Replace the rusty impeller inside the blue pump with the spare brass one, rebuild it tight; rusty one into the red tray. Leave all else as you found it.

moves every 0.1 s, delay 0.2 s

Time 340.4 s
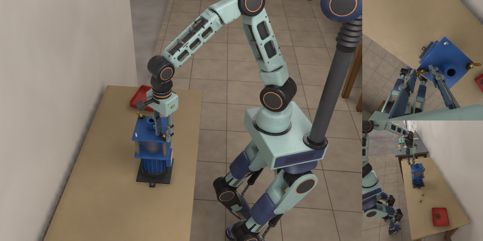C541 R480732499500600500427500569040e548625541

R500500500500547500500
R500500500500549500500
R500500499500550501500
R500500499500550501500
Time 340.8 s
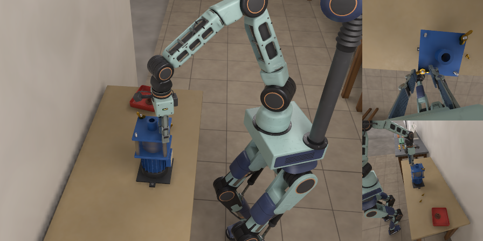C541 R480732499500600500484500599040e549624537

R500500499500549500500
R500500499500550500500
R500500499501550500500e502499495
R500500499501550500500
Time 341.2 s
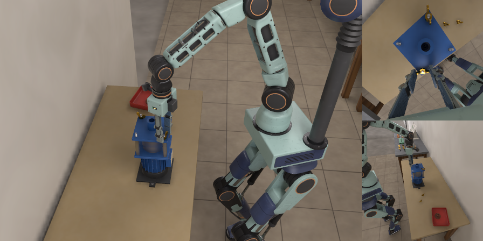C541 R480732499500600500564500577040e552623531

R500500499500549500500
R500500499500546500500
R500500499500540500500
R500499499500534500500
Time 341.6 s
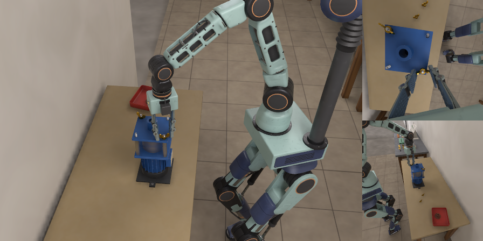C541 R480732499500600500599500514040e553622529

R500499499500530500500
R500499499500526500500
R500499500500523500500
R500499500500514500500
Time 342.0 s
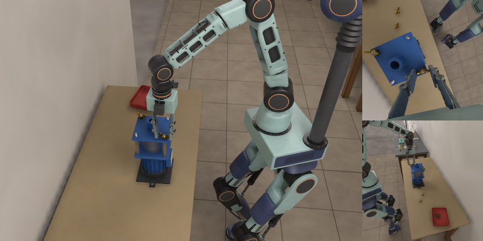C541 R480732498500600500595500470040e553622527

hold
hold
hold
hold
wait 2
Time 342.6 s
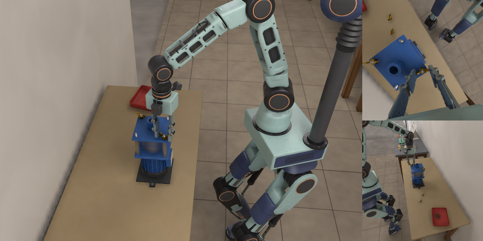C541 R480732498500600500591500460040e553622526

hold
hold
R501498501
hold
hold
R501498501500501500513
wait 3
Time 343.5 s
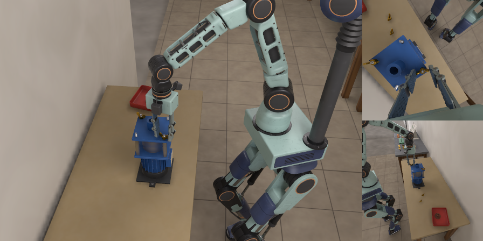C541 R480732499500600500591500459051e554622527

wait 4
R499501500
hold
R500501499
hold
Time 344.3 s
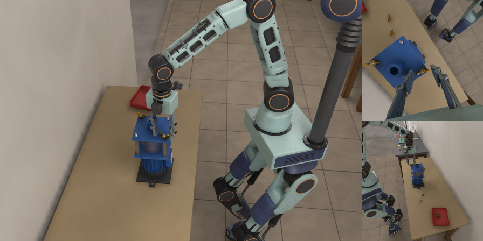C541 R480732499500600500591500458053e553622527

R500500500
R500499500
R500493500
R500485500
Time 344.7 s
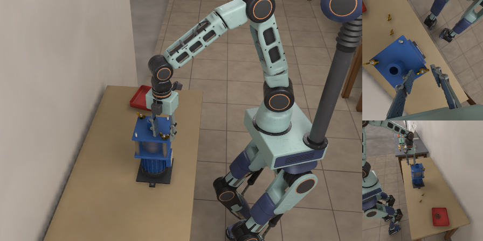C541 R480732498500600500591500459053e553622526

R500471502
R499458505500498500500
R497449513500494500500
R496447523500491500500
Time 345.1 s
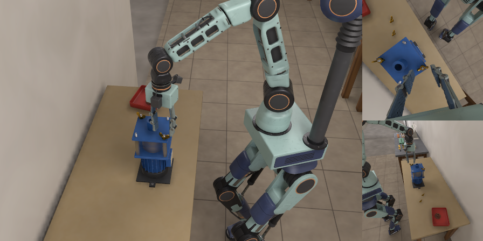C541 R480723499500600500591500459053e556621526

R493456536500489500500
R491471547500487499500
R489492555500486499500
R489511559501486500500e491503516
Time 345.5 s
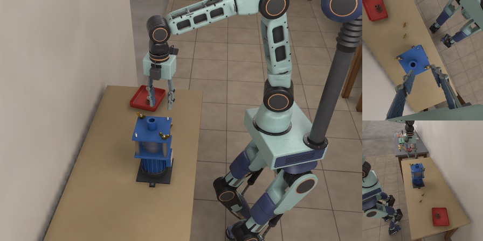C541 R477702511499600499596501472053e563619527

R490527555501487500500
R491538550500487500500
R491546543500486500500
R493551539501486500500
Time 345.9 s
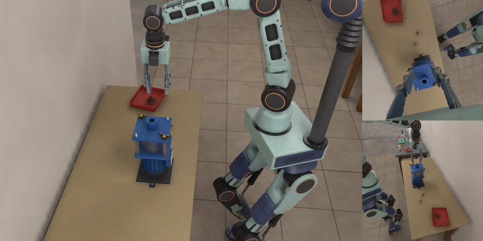C541 R473709535500600499600500493053e560620533

R494554533501486500500
R495557528501486501500
R496559522500486501500
R497562519500486501500e474519523
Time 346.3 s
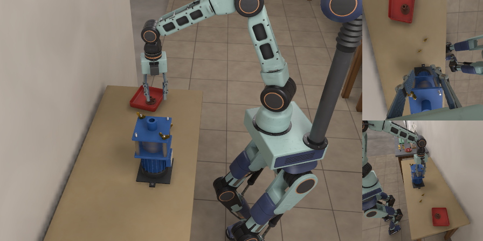C541 R470731552501600499599499514053e550625541

R497563516501486501500e473522523
R498562511501487501500e472524520
R498558507500489501500e473525517
R499554504500492500500e475525513
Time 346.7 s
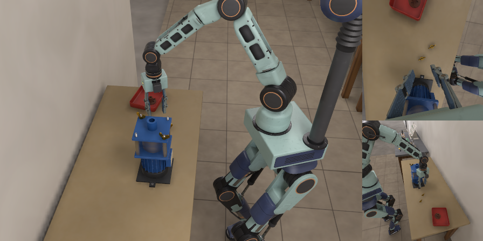C541 R468759560501600500594500535053e539633551

R499544502501495500500e479522508
R500536500
R500524500500499501500
R500513500
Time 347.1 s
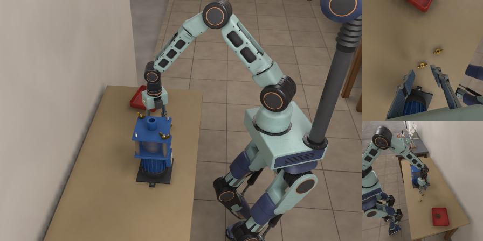C541 R468781561501600500589499545053e527644558

R500505500
hold
R500500500
hold
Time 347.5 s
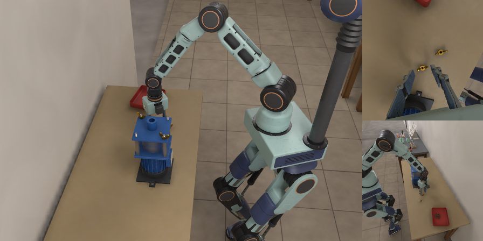C541 R468786561500600500589500545053e524648559

R500501500
R500504499
R500508499500501500500
R499512499
R499514500
R500512501
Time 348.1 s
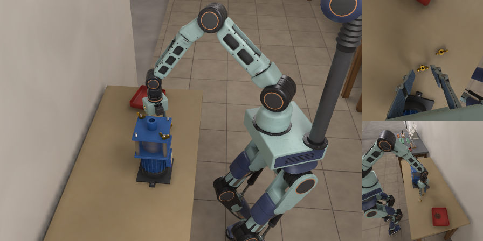C541 R468788561500600500589500545053e523649559

R500508500
R500503500
R500501500
R500500500500500500476
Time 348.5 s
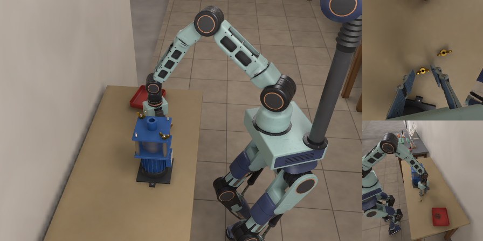C541 R467793561500600500590500544053e520652559

hold
hold
hold
hold
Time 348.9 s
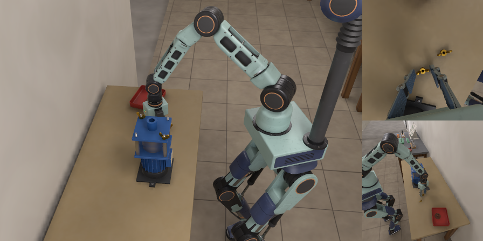C541 R467793561500600500590500544041e520652559

hold
hold
hold
R500494500
R500486500500499500500
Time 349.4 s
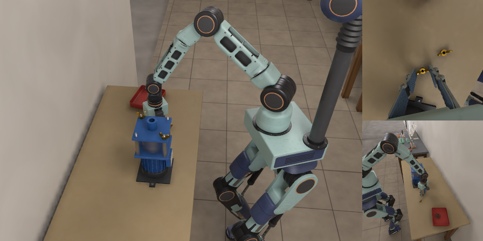C541 R467793561500600500590500544040e520652559

R500473500500495500500
R500462500500490500500
R501450500500479500500
R500444500500467499500e531476505
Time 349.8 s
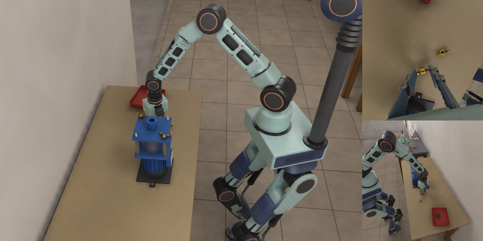C541 R467784561500600500587500549040e526646558

R500440500500460499500e532478506
R500439500499458499500e531481504
R499439498499456499500e528483501
R498440495500456499500e523486498
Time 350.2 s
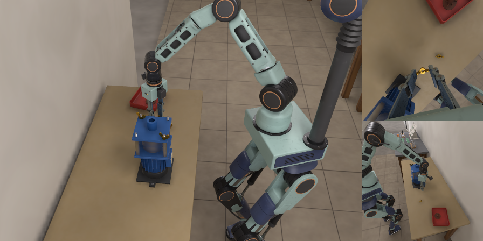C541 R467763561499600500559500581040e537637559

R496443485500456499500
R493448474499456499500
R490454462499455499500
R489462454500456499500
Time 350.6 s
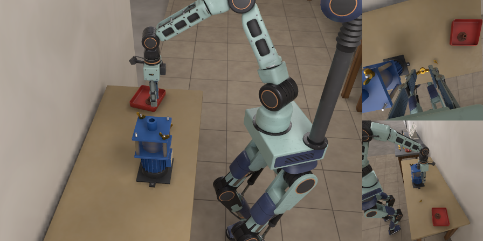C541 R467737558500600500498500600040e548631558

R487470448500457500500e490503494
R486477445499457500500e484507497
R486484443499456499500e478510496
R486491443500458500500e474512493
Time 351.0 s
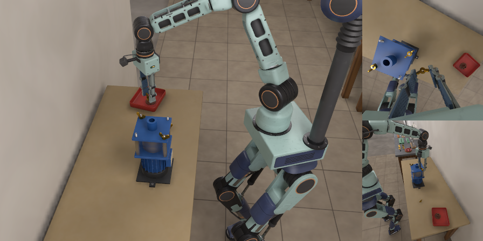C541 R463719539500600501436499577040e547629554

R487497445500464500500
R489502452499472500500
R491507463499482500500
R493511473499491501500
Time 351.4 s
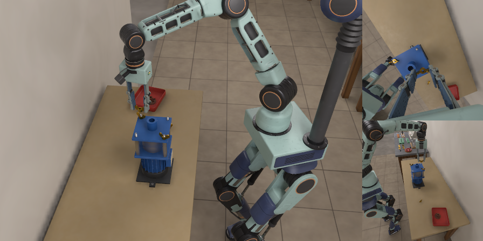C541 R457714514501600501403500526040e536635551

R496511484499497501500
R499509493
R500505499500500500500
R500502500
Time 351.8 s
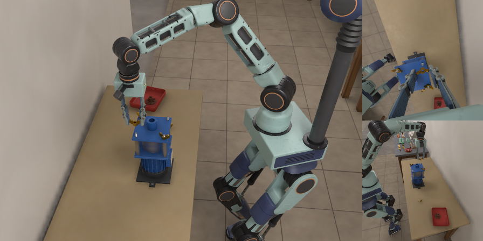C541 R454718502500600500400500508040e529639547

hold
hold
hold
hold
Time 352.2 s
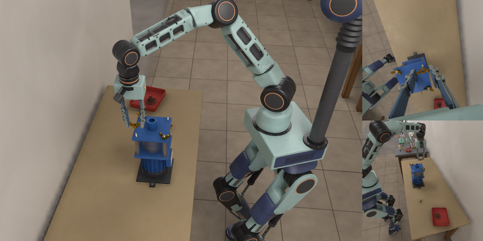C541 R454720501500600500400500508040e529639547

hold
R500506500
R500513500
R500518500
R500518500
R500515500
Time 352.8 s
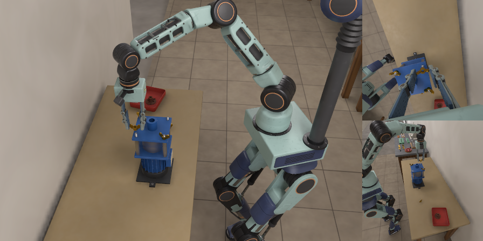C541 R454724501500600500400500508040e528640547

R500509500
R500504500
R500501500
hold
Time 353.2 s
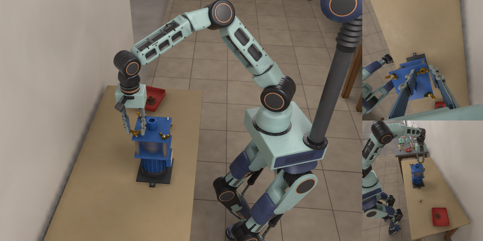C541 R454729501500600500400500508040e527641547

R500500500
hold
R500503500
R500505500
R500506500
R500505500500503500500
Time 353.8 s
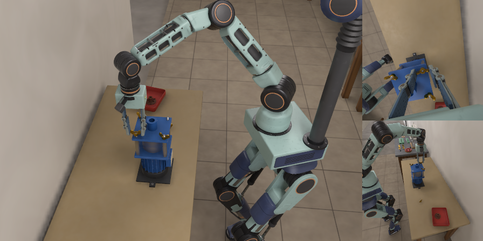C541 R454730501500600500400500508040e526641547

R500504500500516500500e500499499
R500504500500532501500e503496495
R500504500500544501500e504494490
R500504500500550501500
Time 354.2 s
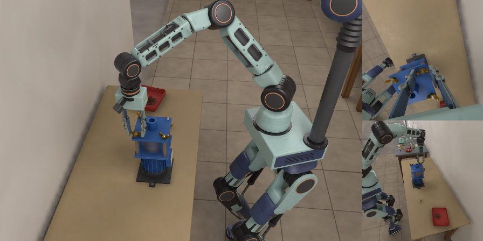C541 R454731501500600500403500524040e526641547

R500503500500553500500
R500503500500552500500
R500503500501553501500
R500503500501553500500e503495488
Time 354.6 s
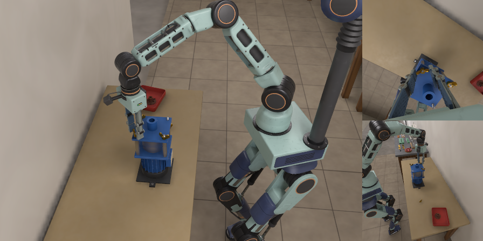C541 R454731501500600499453501588040e529637540

R500503500501553500500
R500503500501553500500
R500503500501554500500
R500503500501553500500
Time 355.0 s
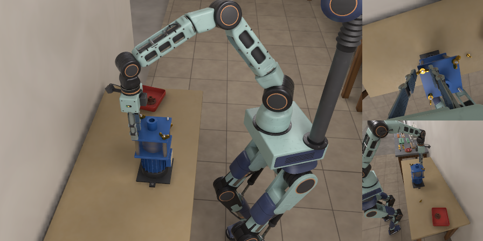C541 R454731501500600499529501596040e531635535

R500503500501553500500e503498490
R500503500501553500500
R500502500501554500500
R500502500501553500500
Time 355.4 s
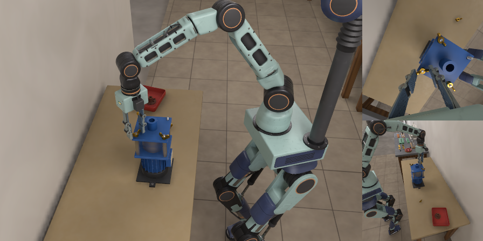C541 R454731501500600500583500555040e532633531

R500501500500554500500
R500501500500553500500
R500500500501552500500e501499492
R499500500501551500500
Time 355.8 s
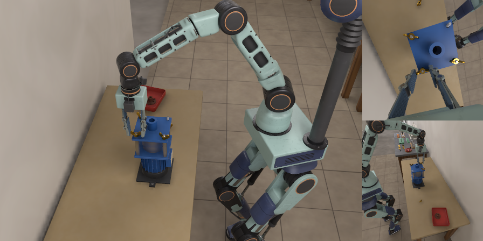C541 R454731501500600499598500479040e534632526

R499499501500545500500
R500499500500536501513
R500499500500520501500
R500499501500506500500
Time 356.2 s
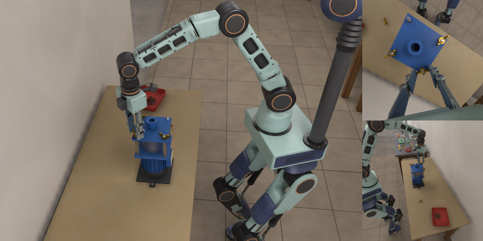C541 R454731501500600500556500417043e535632522

hold
R500501500500497500500
R500500500500483500500
R500500500500466500500
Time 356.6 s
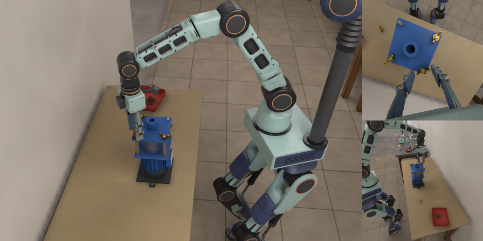C541 R454731501500600500552500414053e535632521

R500500500500455500500
R500501500500448500500
R500500500500446499500e496503513
R500500500500446499500
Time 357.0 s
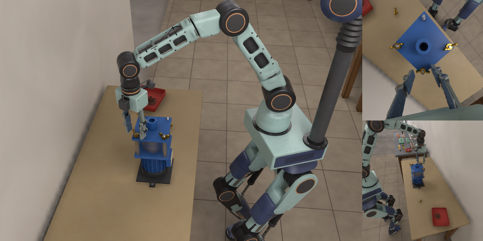C541 R454731501500600500588500453053e535632523

R499500500500446500500
R500501499500445500500
R501501500500446499500e496503513
R500500501500447499500
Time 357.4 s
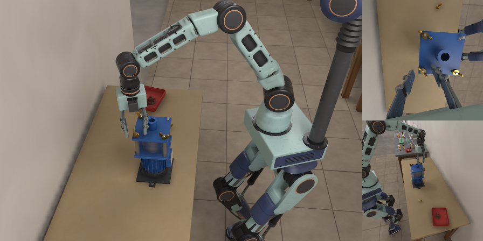C541 R454731501500600500590500543053e533633529

R500500500499447500500
R500500499499445500500
R500500500500446499500e495506513
R500501500500446499500
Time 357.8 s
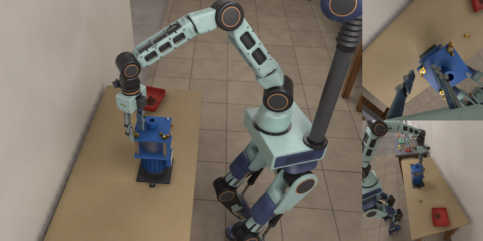C541 R454731501500600500540500591053e532634533

R500501500500446500500
R500500500500445500500e495506514
R500500500500446500500
R499501500500445499500
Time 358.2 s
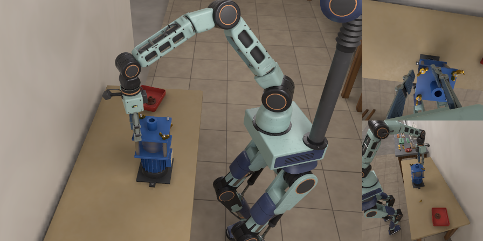C541 R454731501500600500461500592053e530636539

R500500500500446499500e493509515
R500500500500446499500
R500500500500446500500
R500501499500446500500e494511515
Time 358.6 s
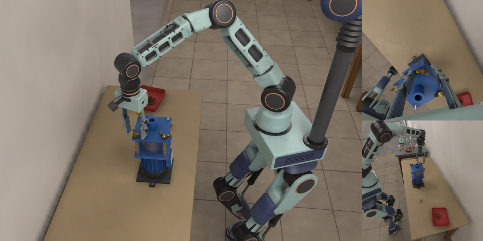C541 R454731501500600500406500533053e527640545

R501501499500445499500
R500500501500447499500
R500500500499446499500
R500500499500446499500e492515514
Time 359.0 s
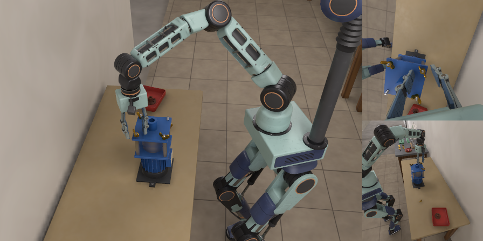C541 R454731501500600500417500445053e524645553

R500500499500445500500
R500501500500447500500
R500501500500446499500
R499500500500447499500e492517510
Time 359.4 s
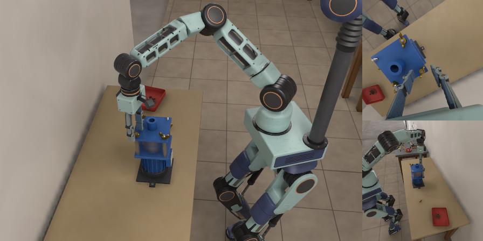C541 R454731501500600500484500401053e521651558

R500500500500454499500
R501500500500463499500
R500500499500480500500
R500501500500493500500
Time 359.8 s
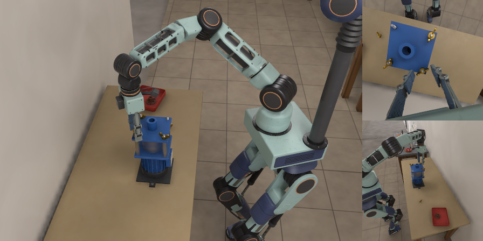C541 R454731501500600500545500411053e518656561

R500500500
R500500500500500500476
hold
hold
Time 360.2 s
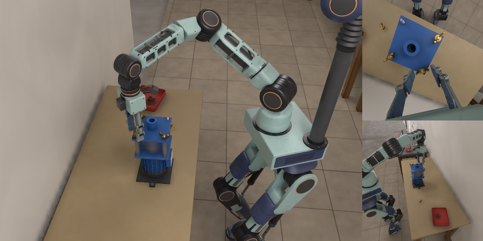C541 R454731501500600500556500417053e518658562

hold
hold
hold
hold
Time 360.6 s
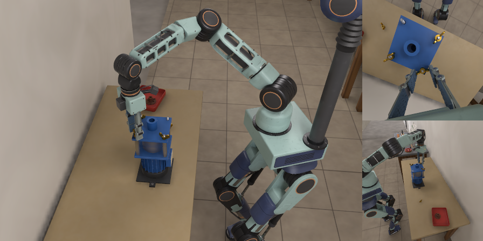C541 R454731501500600500556500417040e518658562

hold
R500500499499518500500
R500500499499536500500e504492496
R500500499500546501500
R501500499500552501500
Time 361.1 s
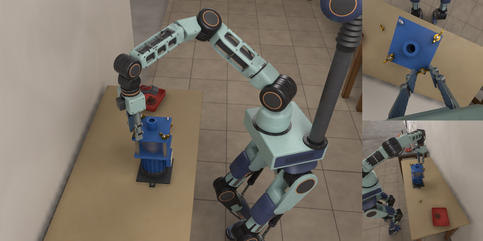C541 R454731501500600500540500408040e519656561

R501500499500553501500e507487491
R501500499500554500500
R501500499500554500500
R501500499500555500500
